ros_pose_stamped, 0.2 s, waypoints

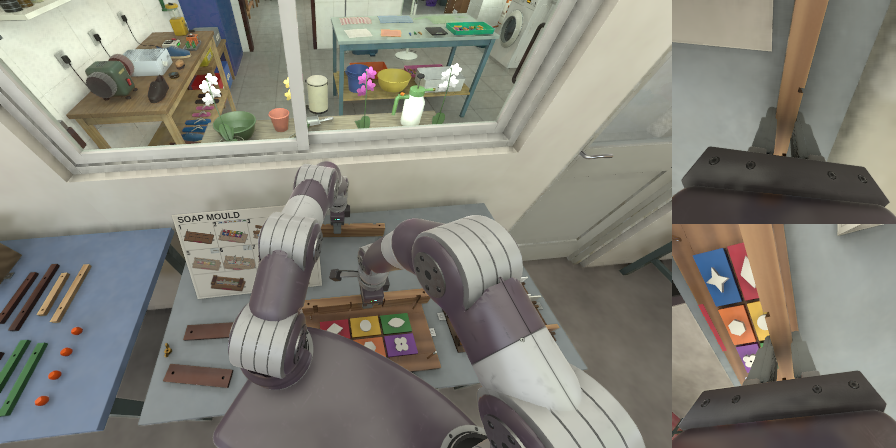R 302 97 132, 0 -1 -100, 83 56 -1, 24. L 552 324 40, 1 0 -100, 87 49 1, 24. Base. Camera 10 38 836, 55 29 -78, 47 -88 0
right_pose: {position: {x: 0.3022, y: 0.0968, z: 0.1325}, orientation: {x: 0.469, y: 0.883, z: -0.004, w: 0.001}}
right_gripper: {position: 0.0235}
left_pose: {position: {x: 0.5516, y: 0.3242, z: 0.0400}, orientation: {x: 0.506, y: 0.862, z: 0.001, w: 0.004}}
left_gripper: {position: 0.0235}
base: {forward: 0.0000, left: 0.0000, turn_left: 0.000}

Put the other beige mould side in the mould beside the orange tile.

right_pose: {position: {x: 0.3023, y: 0.0972, z: 0.1314}, orientation: {x: 0.469, y: 0.883, z: -0.004, w: 0.001}}
right_gripper: {position: 0.0135}
left_pose: {position: {x: 0.5516, y: 0.3242, z: 0.0398}, orientation: {x: 0.506, y: 0.862, z: 0.000, w: 0.005}}
left_gripper: {position: 0.0004}
